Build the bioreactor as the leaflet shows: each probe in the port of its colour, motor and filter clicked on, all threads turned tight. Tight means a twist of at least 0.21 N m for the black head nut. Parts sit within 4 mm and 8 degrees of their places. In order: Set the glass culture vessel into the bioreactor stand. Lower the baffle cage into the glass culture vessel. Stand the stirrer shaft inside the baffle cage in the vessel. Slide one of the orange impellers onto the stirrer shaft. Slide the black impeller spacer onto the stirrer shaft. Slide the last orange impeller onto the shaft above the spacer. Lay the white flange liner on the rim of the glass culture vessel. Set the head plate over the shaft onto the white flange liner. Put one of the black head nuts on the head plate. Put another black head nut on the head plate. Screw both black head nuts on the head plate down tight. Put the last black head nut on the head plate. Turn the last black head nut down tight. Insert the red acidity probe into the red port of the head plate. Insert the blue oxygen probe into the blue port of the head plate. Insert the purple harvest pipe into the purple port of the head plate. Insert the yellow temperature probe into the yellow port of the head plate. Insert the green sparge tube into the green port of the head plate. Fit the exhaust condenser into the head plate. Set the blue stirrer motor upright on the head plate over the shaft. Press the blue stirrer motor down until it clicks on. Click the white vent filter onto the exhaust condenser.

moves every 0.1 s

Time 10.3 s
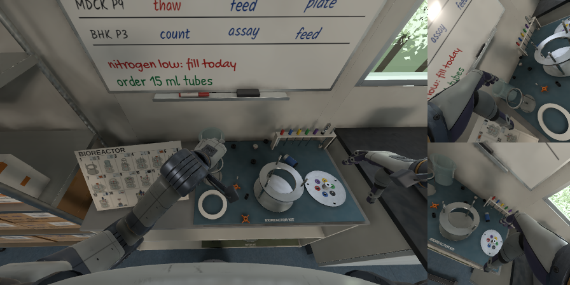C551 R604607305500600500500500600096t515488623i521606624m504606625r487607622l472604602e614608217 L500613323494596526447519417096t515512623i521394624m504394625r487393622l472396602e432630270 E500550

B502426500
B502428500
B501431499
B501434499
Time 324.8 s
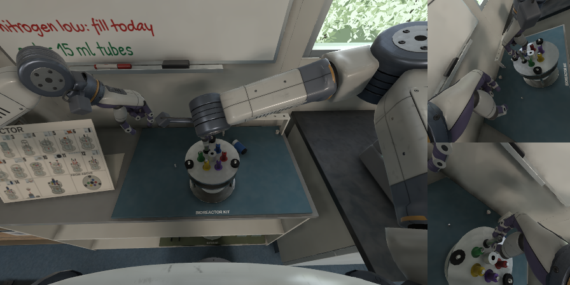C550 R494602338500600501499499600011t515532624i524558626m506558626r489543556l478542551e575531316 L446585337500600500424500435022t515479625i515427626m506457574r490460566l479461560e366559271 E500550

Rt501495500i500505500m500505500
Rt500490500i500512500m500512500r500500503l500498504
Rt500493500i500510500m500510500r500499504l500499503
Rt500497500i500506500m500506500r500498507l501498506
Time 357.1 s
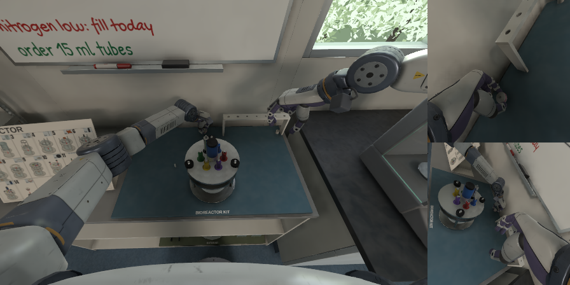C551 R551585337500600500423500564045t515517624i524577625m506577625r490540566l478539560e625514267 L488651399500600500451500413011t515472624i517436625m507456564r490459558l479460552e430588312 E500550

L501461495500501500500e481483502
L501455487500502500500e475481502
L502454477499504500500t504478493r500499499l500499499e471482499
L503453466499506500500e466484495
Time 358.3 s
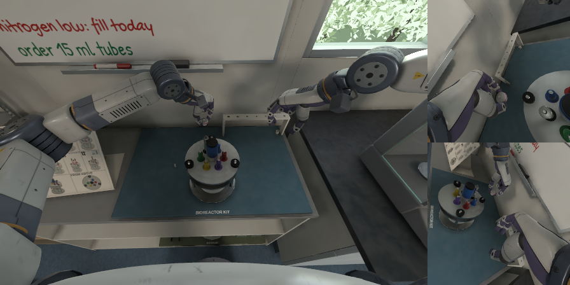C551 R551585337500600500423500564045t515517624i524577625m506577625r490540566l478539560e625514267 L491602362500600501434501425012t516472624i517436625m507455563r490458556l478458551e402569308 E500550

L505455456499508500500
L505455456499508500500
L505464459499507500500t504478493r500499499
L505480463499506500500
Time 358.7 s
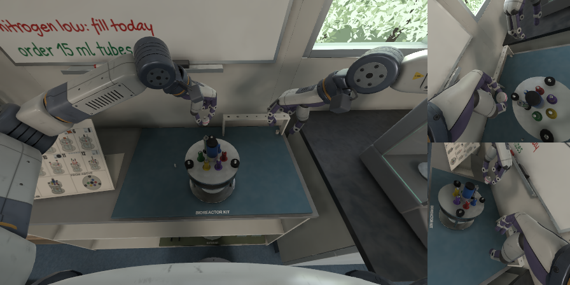C551 R551585337500600500423500564045t515517624i524577625m506577625r490540566l478539560e625514267 L493584344500600501426500432012t516473624i517436625m507455563r490458556l478458551e399562308 E500550

L503501473499505500500
L501518486
L500522496
hold
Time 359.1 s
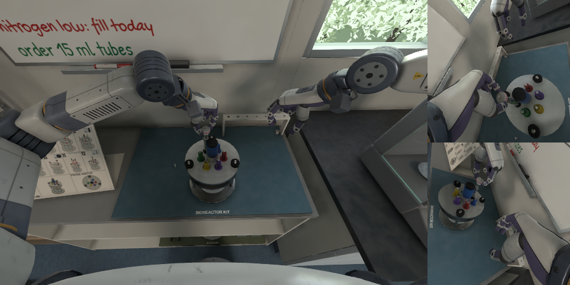C551 R551585337500600500423500564045t515517624i524577625m506577625r490540566l478539560e626514267 L494590339500600500424500435012t517473624i517436625m507455563r490457555l478458551e397564306 E500550

L501504500
hold
hold
L500504500
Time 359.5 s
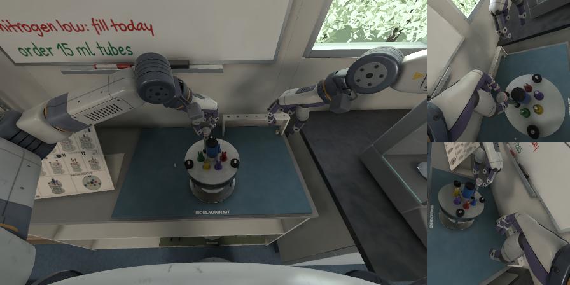C550 R551585337500600500423500564045t515517624i524577625m506577625r490540566l478539560e625514267 L494590339500600500424500435012t517473624i517436625m507455563r490457555l478458551e397565306 E500550

L499507500
L499510499
L500510500
L500507500
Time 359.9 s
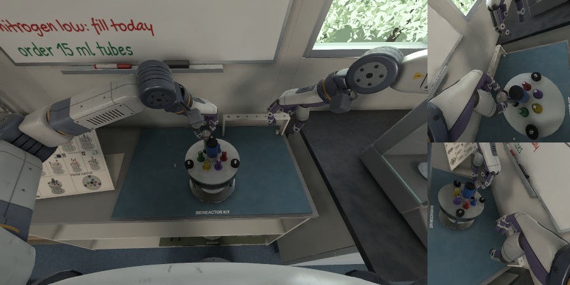C551 R551585337500600500423500564045t515517624i524577625m506577625r490540566l478539560e625514267 L494594338500600500424500435012t517473624i517436625m507455563r490457555l478458551e397567305 E500550

hold
hold
hold
L500504500t505469488i504529487
L500507500t505466486i504532485
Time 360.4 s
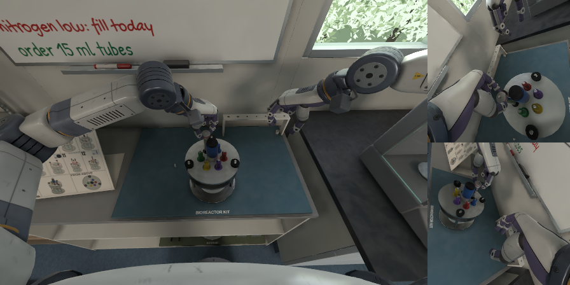C550 R551585337500600500423500564045t515517624i524577625m506577625r490540566l478539560e625514267 L494594338500600500424500435012t517472624i516436625m507455563r490457555l478458551e397567305 E500550

L500510500t505465486
L500512500500500500500
Lt503466486i506532485
hold
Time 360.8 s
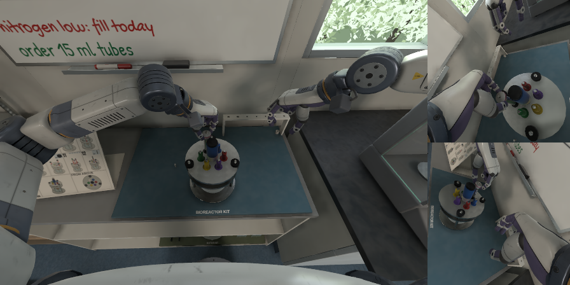C550 R551585338500600500423500564045t515517624i524577625m506577625r490540566l478539560e626514268 L494595339501600502424502435011t518472624i515436625m507455563r490457555l478458551e397568306 E500550

Lt501466486i507533484
hold
hold
L499507501
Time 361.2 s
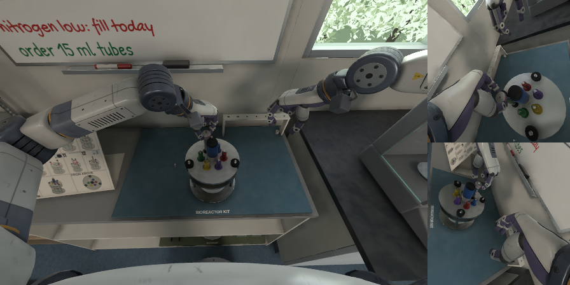C550 R551585338500600500423500564045t515517624i524577625m506577625r490540566l478539560e626514268 L494594339501600501424501435011t518472624i515436625m507455563r490457555l478458551e397568306 E500550

L499503501
L500500501
L500497501
hold
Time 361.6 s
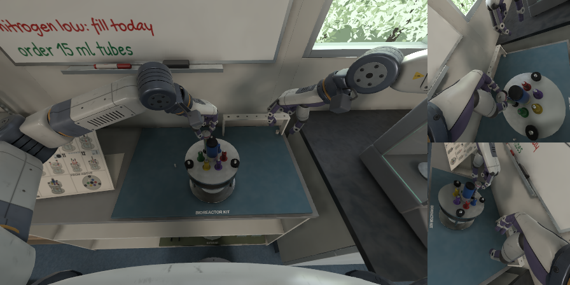C551 R551585337500600500423500564045t515517624i524577625m506577625r490540566l478539560e625514267 L494594338500600500424500435011t517472624i515436625m507455563r490457555l478458551e397567305 E500550

hold
hold
L500500500
L500502500t502473491i505526490
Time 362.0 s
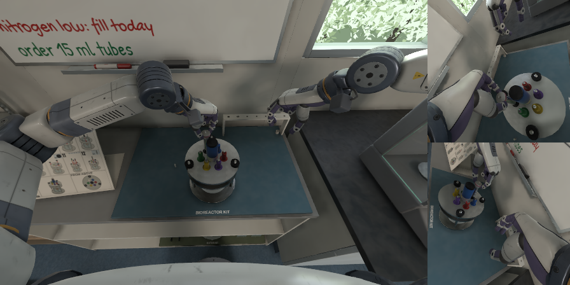C551 R551585337500600500423500564045t515517624i524577625m506577625r490540566l478539560e625514267 L494594339500600500424500435011t517472624i515436625m507455563r490457555l478458551e397567305 E500550

Lt500491498i501509498
Lt500501500i500499500
Lt500503500i500497500
Lt500505500i500496500
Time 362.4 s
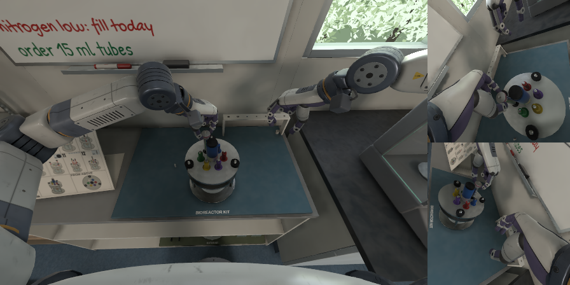C550 R551585337500600500423500564045t515517624i524577625m506577625r490540566l478539560e625514267 L494594338500600501424500435016t517475624i515433625m507455563r490457555l478458551e397567305 E500550

Lt499509500i500491500m500501505r500502504l501502503
Lt498507500m500502507r500501503l501503504
Lt498503500i500495500m500501509r500502507l500501504
Lt499500500i500499500r500501504l500501503
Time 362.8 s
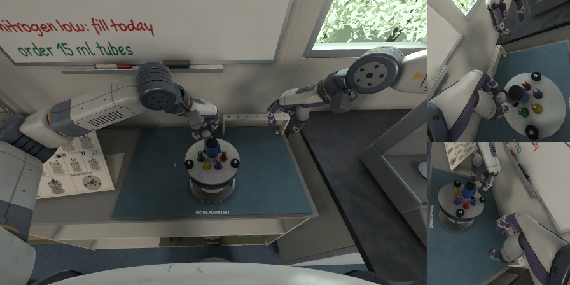C551 R551585337500600500423500564045t515517624i524577625m506577625r490540566l478539560e625514267 L494594338500600501424500435025t515482624i515425626m507457571r490459561l478460555e397567305 E500550

Lm500499504
Lr500500502l500500502
Lr500500502l501500502
Lr500500502
Lr500500502l500500502
Lr500500502l500500502
hold
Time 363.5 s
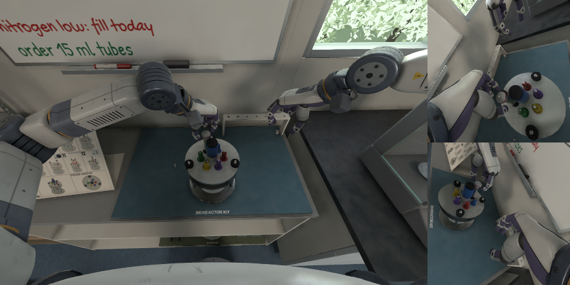C551 R551585337500600500423500564045t515517624i524577625m506577625r490540566l478539560e625514267 L494594338500600501424500435025t515481624i515425626m507456574r490460566l478461559e397567305 E500550

L500492500
L500477500
L493464500e498478502
L480459499
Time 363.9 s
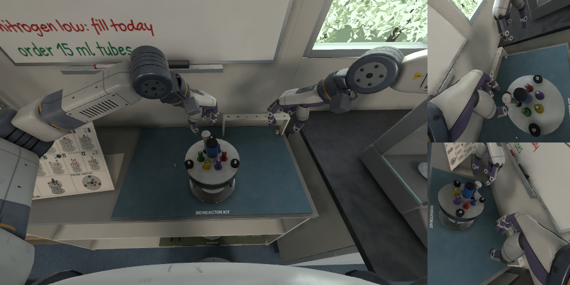C551 R551585337500600500423500564045t515517624i524577625m506577625r490540566l478539560e625514267 L493587338500600501424500435025t515481624i515425626m507456574r490460566l478461560e397564306 E500550

L462468499
L447485498
L439500498
L436506498
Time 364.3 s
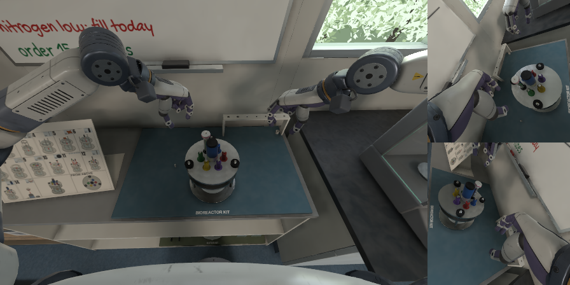C551 R551585337500600500423500564045t515517624i524577625m506577625r490540566l478539560e626514267 L472580338500600501424501435025t515481624i515425626m507456574r490460566l478461560e384560296 E500550

L437507498
L438507498
L446509498
L458513499
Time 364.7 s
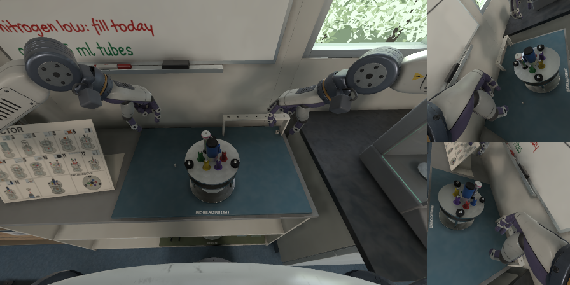C550 R551585337500600500423500564045t515517624i524577625m506577625r490540566l478539560e626514267 L450583337500600501424501435025t515481624i515425626m507456574r490460566l478461560e370561277 E500550

L476513499
L490508500
hold
hold
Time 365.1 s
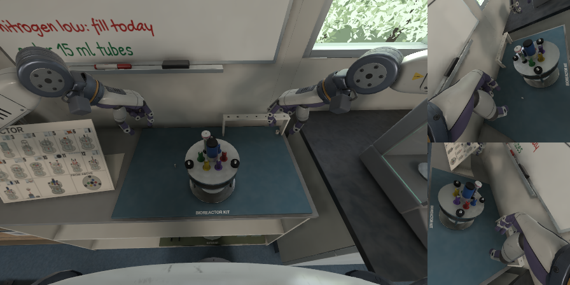C551 R551585337500600500423500564045t515517624i524577625m506577625r490540566l478539560e625514267 L446586337500600500424501435025t515481624i515425626m507456574r490460566l478461560e367561271 E500550

L500500500
hold
hold
hold
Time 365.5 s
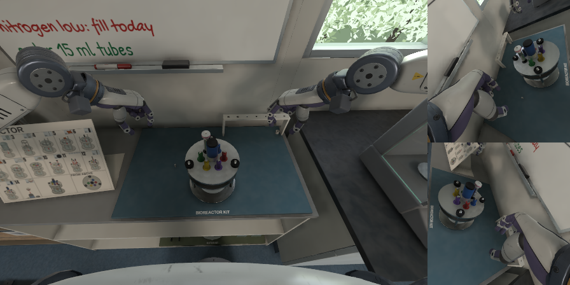C551 R551585337500600500423500564045t515517624i524577625m506577625r490540566l478539560e626514267 L446586337500600500424500435025t515481624i515425626m507456574r490460566l478461560e367561271 E500550

hold
hold
hold
hold
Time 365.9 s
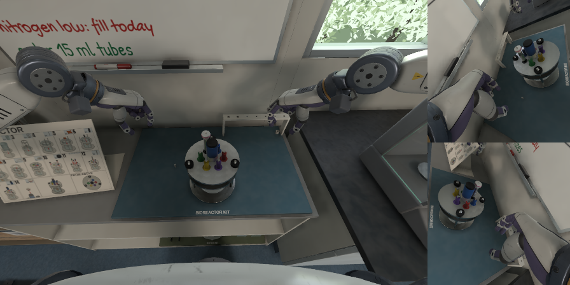C551 R551585337500600500423500564045t515517624i524577625m506577625r490540566l478539560e625514267 L446585337500600500424500435025t515481624i515425626m507456574r490460566l478461560e367561271 E500550

hold
hold
hold
hold
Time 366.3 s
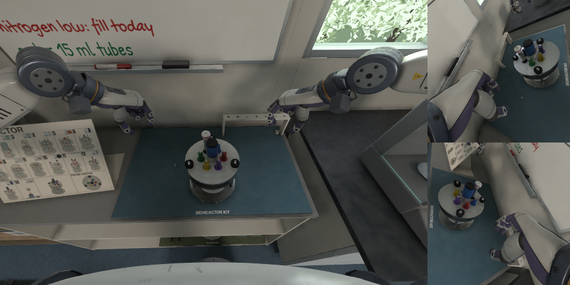C551 R551585337500600500423500564045t515517624i524577625m506577625r490540566l478539560e625514267 L446585337500600500424500435025t515481624i515425626m507456574r490460566l478461560e367561271 E500550

done
